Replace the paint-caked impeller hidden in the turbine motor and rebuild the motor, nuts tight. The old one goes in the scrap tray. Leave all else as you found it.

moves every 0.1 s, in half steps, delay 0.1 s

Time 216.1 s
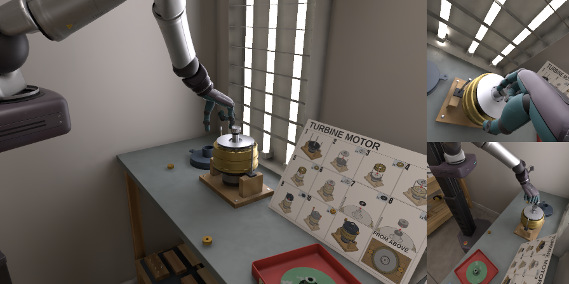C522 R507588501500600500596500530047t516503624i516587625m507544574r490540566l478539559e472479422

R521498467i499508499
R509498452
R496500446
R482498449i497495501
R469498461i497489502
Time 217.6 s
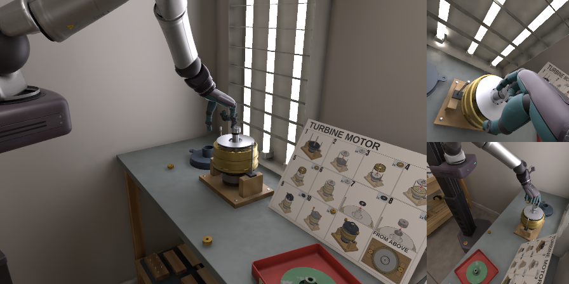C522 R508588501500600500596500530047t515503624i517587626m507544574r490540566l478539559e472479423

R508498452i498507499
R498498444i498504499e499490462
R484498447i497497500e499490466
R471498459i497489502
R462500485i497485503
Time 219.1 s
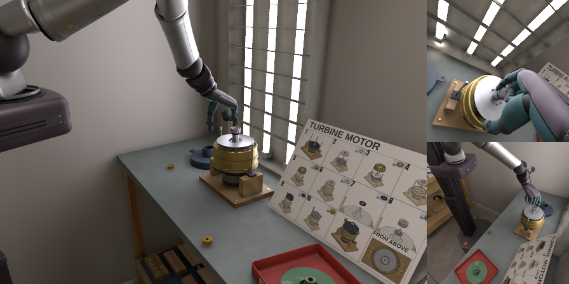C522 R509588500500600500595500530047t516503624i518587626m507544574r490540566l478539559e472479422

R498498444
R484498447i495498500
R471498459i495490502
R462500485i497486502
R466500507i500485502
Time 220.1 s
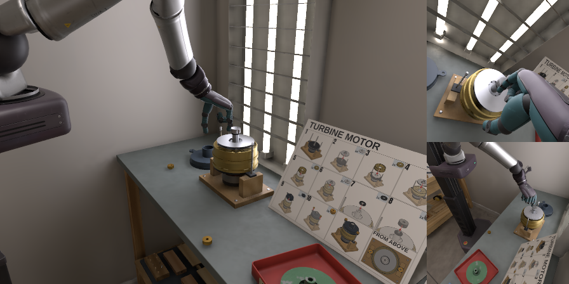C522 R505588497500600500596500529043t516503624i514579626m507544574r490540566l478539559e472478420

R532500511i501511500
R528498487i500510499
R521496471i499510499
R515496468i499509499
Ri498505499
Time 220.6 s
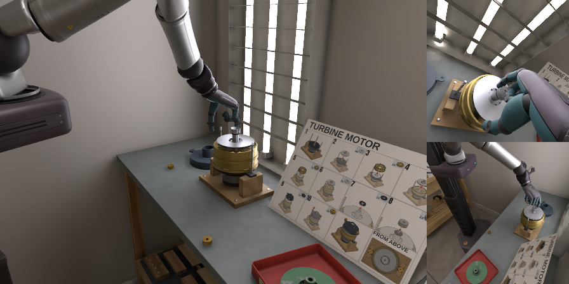C522 R509589499499600500595501530050t516503624i519593626m507544574r490540566l478539559e473480421

Ri496499499
Ri497496500
Ri497494501
Ri497492501
R496498490i497490501
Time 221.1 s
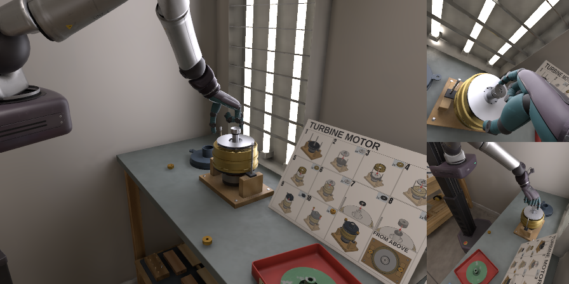C522 R511588497500600500595500530053t515503624i516598624m507544574r490540566l478539559e473479419

R491498476i497489501
R483500461i498488501
R471500459i499486501
R463498471i500484502e497492480
R460498493i502485502
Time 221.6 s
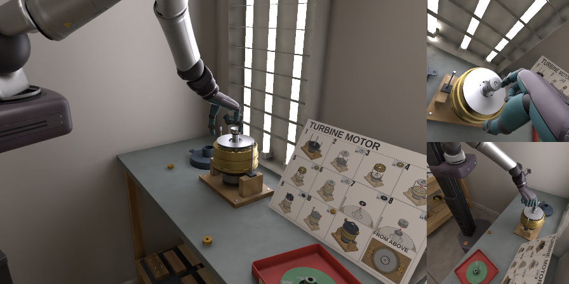C522 R510588492500600500596500529051t515503624i512596624m507544574r490540566l478539559e472477417

R470500513i502491501
R483500531i502503500
R495500542i501508500
R507498544
R519498541i501510499
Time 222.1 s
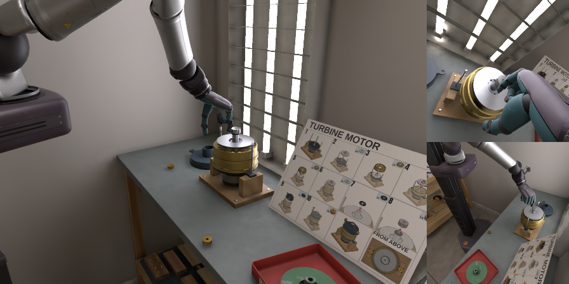C522 R504589496500600500596500529044t516503624i514581626m507544574r490540566l478539559e472478419

R529498527i501512499
R534498507i500514499
R529498481i499512499
R517498465i499507499e503500472
R503498452
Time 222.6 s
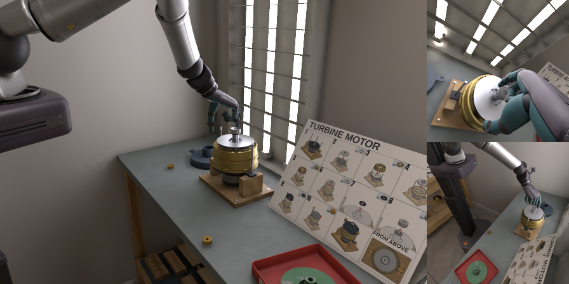C522 R509589499500600500596500530051t516503624i516596625m507544574r490540566l478539559e472480422

R492498448i498498500
R477498453i497493501
R467500467i498488502
R462500491i499486502
R468500513i501486502
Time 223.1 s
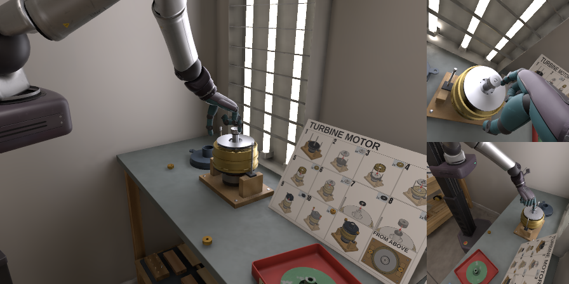C522 R508588491500600500596500529054t515503624i513601623m507544574r490540566l478539559e472477416

R479500535i502490501
R491500546i503494501
R504500552i503499500e507520534
R519498547i503504500e507520528
R529498531i502509500e508520514
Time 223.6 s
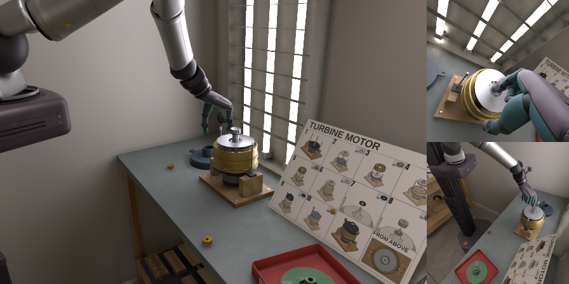C522 R505589498500600500596500529043t516503624i515579625m507544574r490540566l478539559e472478420

R532498507i501511500e504512502
R527498483i500509500
R517498463i499507500
R504498448
R490500444i498501500
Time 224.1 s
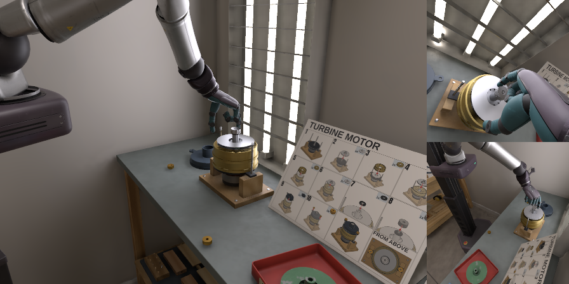C522 R510588499500600500595500530051t516503624i519595625m507544574r490540566l478539559e473480421

R478500447i497495500
R469500457i495488501
R463500481i495481502
R462500511i497479503
R475500537i499487501e505512528
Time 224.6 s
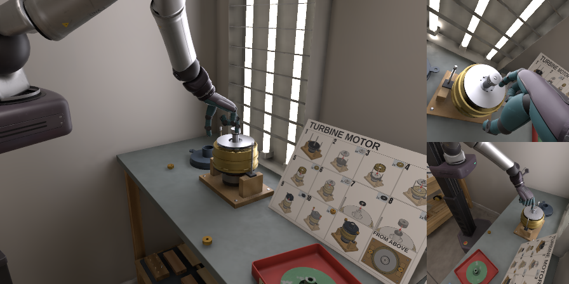C522 R507588490500600500596500529051t515503624i515595624m507544574r490540566l478539559e472477415

R493500550i500498501e507518534
R509500548i501504500
R521498543i501508500
R531498527i501512499
R536498505i500513499
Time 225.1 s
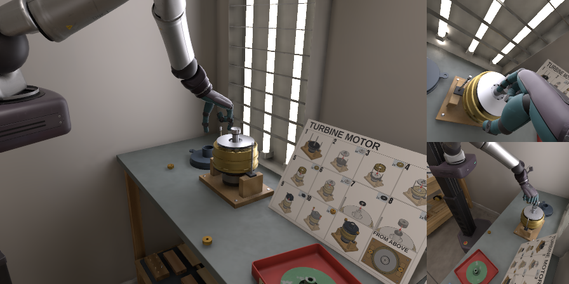C522 R505589499500600500596500529044t516503624i515581626m507544574r490540566l478539559e473479421

R529498481i500509499
R521498469i500505499
R521498479
R524498491i498499500
R518498501i498497501
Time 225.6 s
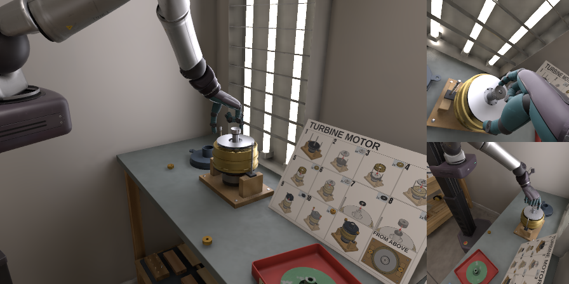C522 R511589498500600500596500529052t515503624i516596624m507544574r490540566l478539559e473480420

Ri499496501
Ri500496501
hold
Ri500498500
R498500500
R502504500t500506495i500491488
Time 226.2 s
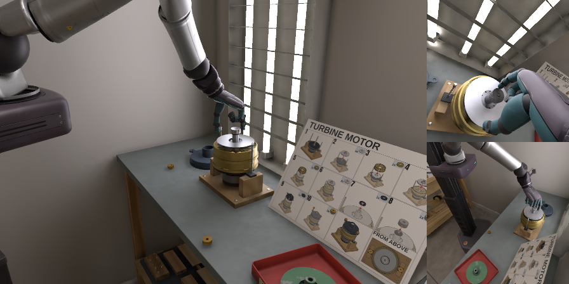C522 R514589498500600500596500529049t516503624i515591625m507544574r490540566l478539559e473480420

R508508502t501511487i501488483
R514514502t500511483i501490484
R516516502t500506490i500500501
R518516503t499503500i500496500m500500499r500500499
R516514502t499504500i501494497m500500498r500500498l501501498
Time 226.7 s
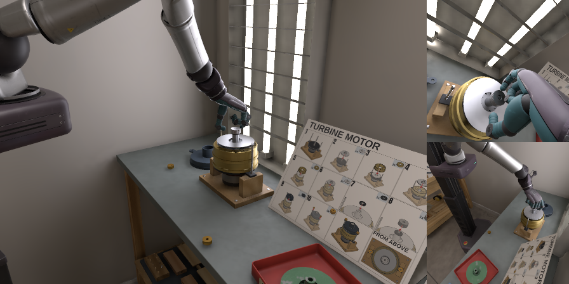C522 R516591499500600500596500529032t516515609i515581613m507544574r490540566l478539559e474482421

R512510500t499498499i500500496m499500500r500499500l501500500e506518500
Rt500503498i500499500m500500501r500500501
Rt501499497i500502499m500500502
Rt501500497l500500501
hold
Ri500501499
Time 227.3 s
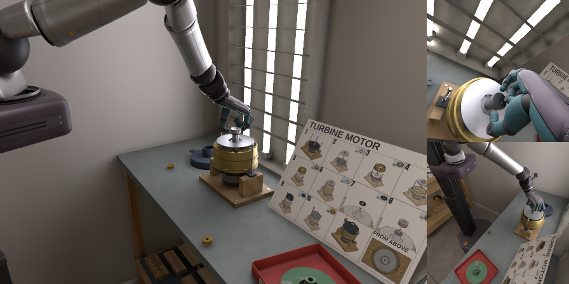C522 R518593499500600500596500529028t516517607i516577608m506544574r490540566l479539559e475485421

Rt500505499i500495499
hold
Ri501495500
Rt501503500i501495500
Ri501495500
Ri500495500
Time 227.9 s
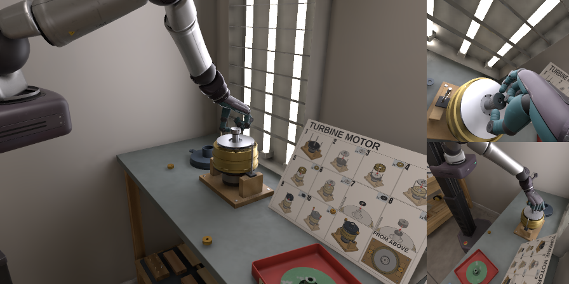C522 R518593499500600500596500529021t516521606i517572607m506544574r490540566l479539560e475485421

Rt500503500i500498500
Rt500503500i500501500
Rt500504500
Rt500504499i501493498m500500499r500500499l500500499
Rt501512495i503484493m500500497r500500497l500500498
Rt502520491i504478488l501500497
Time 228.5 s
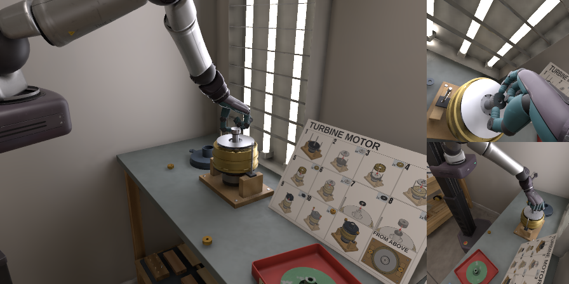C522 R518593499500600500596500529016t517525607i517569608m506544574r490540566l479539560e475485421

R498498500500504500500t502522490i504479488m500500497r500500497
R496498500500518500500t502523490i503478488m500500497r500500497l501501497
R496498502500532500500m500500497r500500497
R496498500500542500500m500500497r500500497l500500498
R496500500500546500500t503518492i501482491m500500497r500500497l500500498
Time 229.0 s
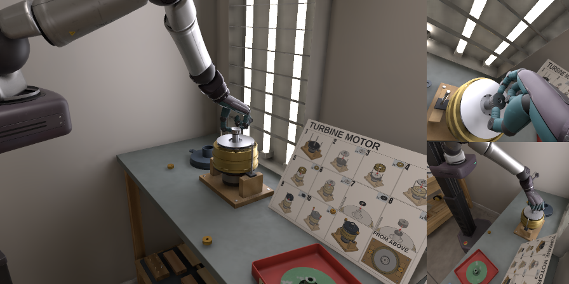C522 R518593499500600500598500521015t516525607i519567608m506544569r490540562l479540555e475485423

R496500498500546500500t505519491i501481490m500500497l500500498
R496500498500548500500t507521489i502479488m500500497r500501497l500501498e499516536
R494500496500548500500t507523488i505478487m500500497l500501498
R494500498500546500500t506523489
R494500500498536500500m500501498r500501499l500501499
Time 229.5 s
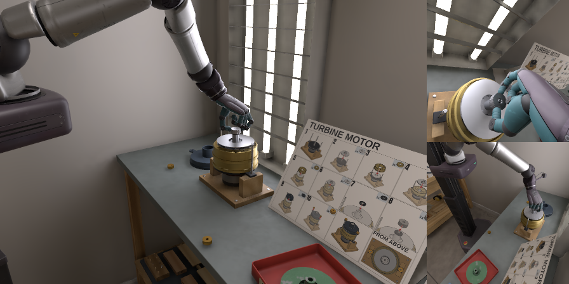C522 R518593499499600500599501488015t514526607i519567608m506544565r490541558l479540552e474487430

R494498498498526500500t507523489l500501499
R494500498500520500500
R498498498500500500500r499501499
hold
hold
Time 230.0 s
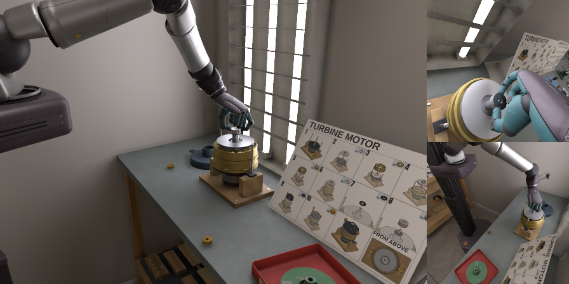C522 R518593499500600500596500471015t514526607i517567608m506545563r490542557l478542551e474489434

hold
hold
Rt506521490i504480489
R498496500t503510496i502490496
R498494500t500499500i499500500
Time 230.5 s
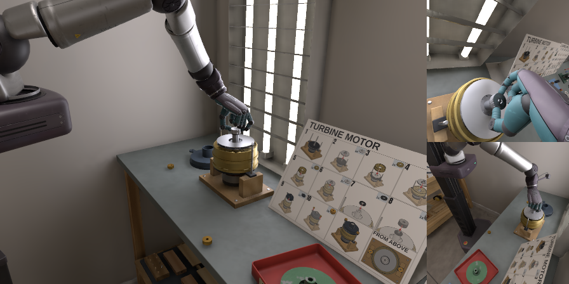C522 R518593499499600500597501474015t515526607i518567608m506545563r490542556l478542551e474489434

R498490502t499497500i499503500
R496470500500498500500t499495501i499505500
R496450502500494500500t498488503i498514502m500499504r500498502l500499501
R489440518500486500500t498485510i497517510m500500506r500498506l501498505
R481446539500476500500t499489509i498512509m500500506l500499504
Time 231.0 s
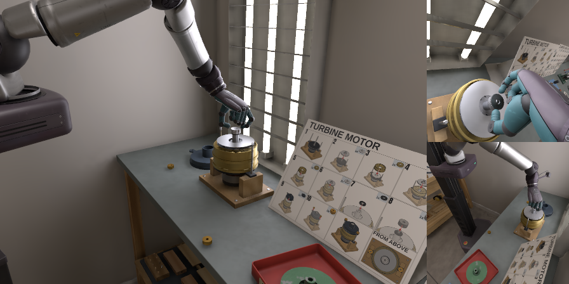C522 R518589499499600500597501475024t514520608i517573609m506544564r490542556l478542551e473486433

R468478569500466500500i499506507m500500506l500499503
R459514593500460500500t501498502m500499505r500500502l501498503
R453546607500456500500t502499501m500499504r500500502l501498503
R451566611502454500500t502499501
R451578607502452498500m500500501r500500502e498570562
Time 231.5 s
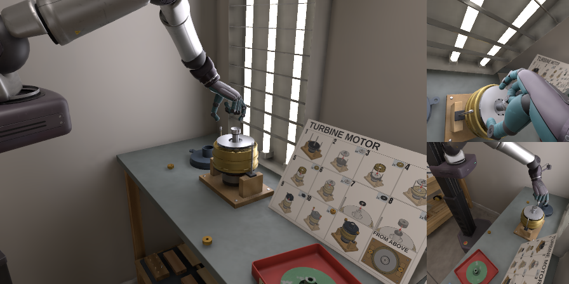C522 R513585511499600500600501495042t514508617i514586619m506544572r490540562l478539556e471486438

R453584603502452498500r500500502l500501501e496578562
R455590599502452498500m500500501
R457594599502452500500l500501501
R457598597500450500500r500500501
R457596593500452500500
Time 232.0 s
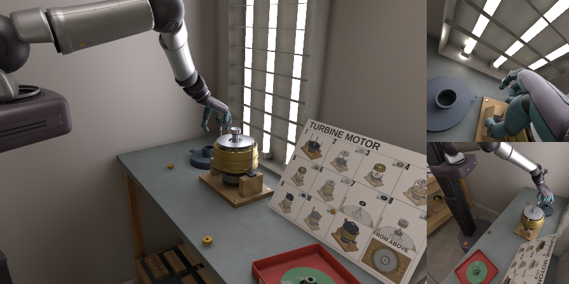C522 R503604536499600500595501532042t515508618i514586619m506543574r490540565l478539559e470501452

R461592581502456498500
R470580567502462498500
R481554541502474498500
R491526520
R498508504502496500500
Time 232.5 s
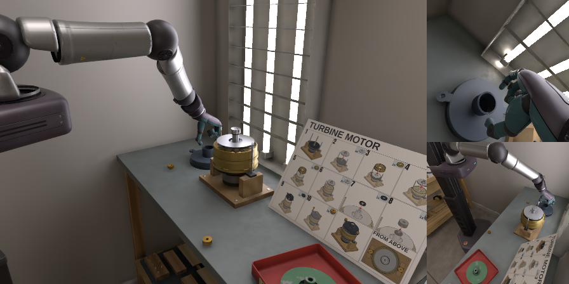C522 R495622552500600499581501559042t515508618i514586619m506543574r490540566l478539559e465518463

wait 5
R500498498
hold
hold
R500498498
hold
hold
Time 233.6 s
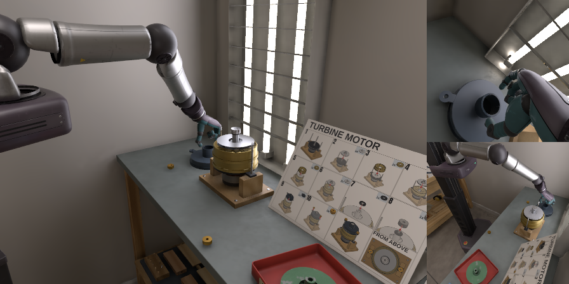C522 R495623553500600500580500560042t515508618i514586619m506543574r490540566l478539559e464519463

R500514496
R500530496
R500542496
R500542498
R498538498
R498530498
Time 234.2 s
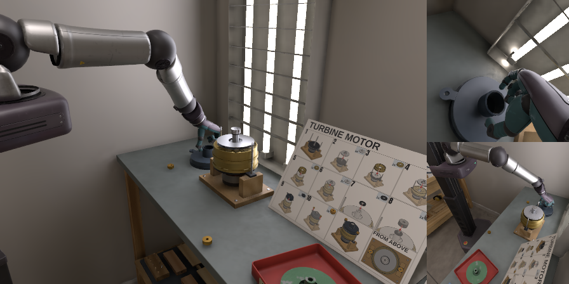C522 R495629553499600500580501560042t515508618i514586619m506543574r490540566l478539559e463524464

R498518498
R500508498
hold
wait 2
Rt500505493i501495492
Ri501495493
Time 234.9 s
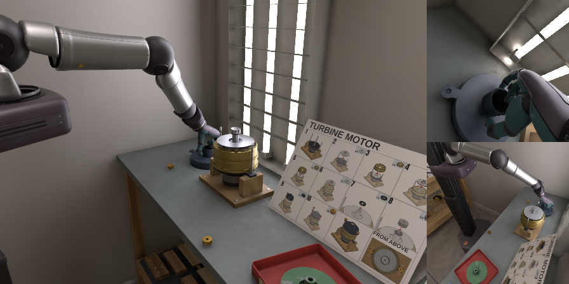C522 R496633553500600500580500560042t515508618i514586619m506543574r490540566l478539559e462527465

Rt500504492i501495492
Rt501504494i501496495
Rt501504495i501496496
Rt500502499i500496498
Rt499499502i500496499
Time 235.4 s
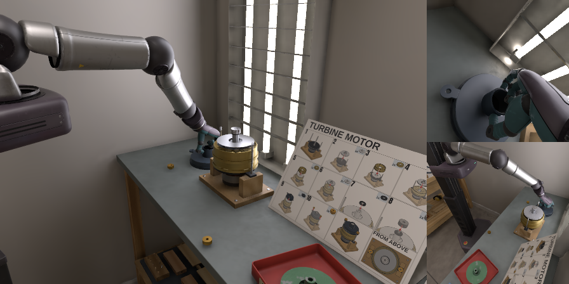C522 R496633553500600500580500560031t516514608i516578608m506543574r490540566l478539559e462527465

Rt499498502i500495500
Rt500503499i500498499
Rt501509497i501495498m500500498r500500498l501500499
Rt501514496i501491497m500500497r500500497l501500497
Rt501514497i501490497
R498488498t501513496m500500497r500500497
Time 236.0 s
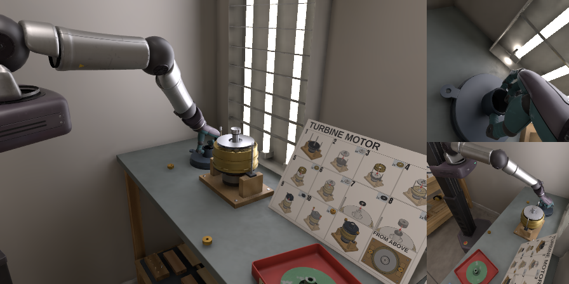C522 R496633553500600500580500560029t516515608i516574607m506543572r490540565l479539558e462527465

R498466498m500500497r500500497l501501498
R498434498m500500497l501501498e519458483
R500398498i502488496m500500497r500500497l500501498
R500374496
R500360498m500500497r500501497l500500498
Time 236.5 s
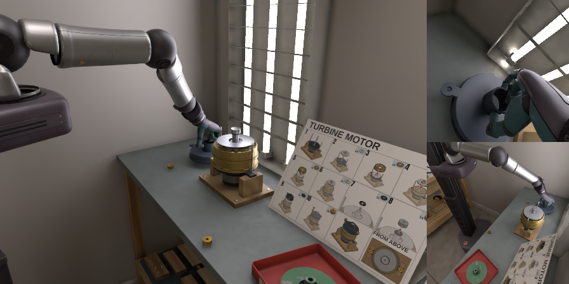C522 R495625553500600500580500560027t516517608i516576608m506543568r490540561l479540554e464521463

R500358494500504500500
R502358488500510500500i502488496m500500497r500501498l500501498
R509362474500514500500
R515366458500516502500
R524378439500518502500m500501499r500501499l500501499e512418438
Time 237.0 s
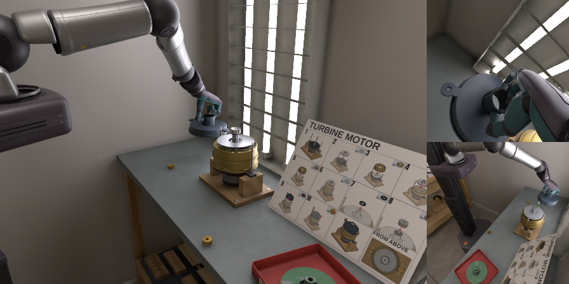C522 R496599552500600500582500558027t516517608i516576608m506544564r490541558l478541552e467500457

R533392419500518502500
R541410401500518500500
R547430387498516500500r500501499
R550450379498516500500
R552468374498518500500
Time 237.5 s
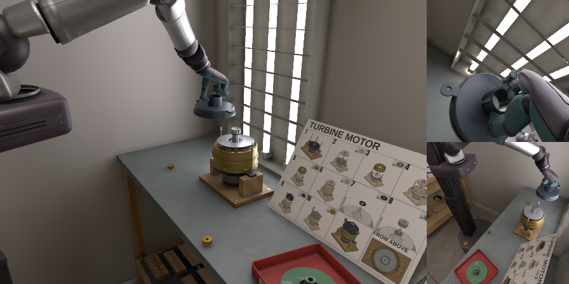C522 R503575535500600500589500546028t516517608i516576608m506545563r490542556l478542551e469483441

R554484372500518500500
R554496372500518500500e505476414
R550508377500516502500
R543518391500514502500
R531520419500512500500
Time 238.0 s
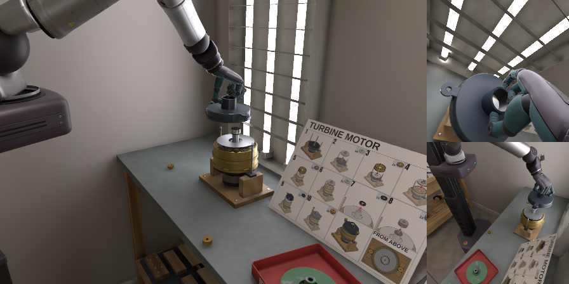C522 R514572509500600500594500534028t516517608i516576608m506545563r490542556l478542551e470475423

R517512453
hold
hold
hold
hold
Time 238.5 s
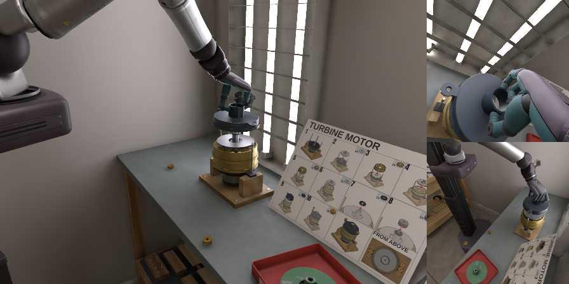C522 R519575499500600500596500529028t516517608i516576608m506545563r490542556l478542551e471475417

hold
R496498500
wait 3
R496516498498498498500
R496538498498496494500
R496558498
R496566498
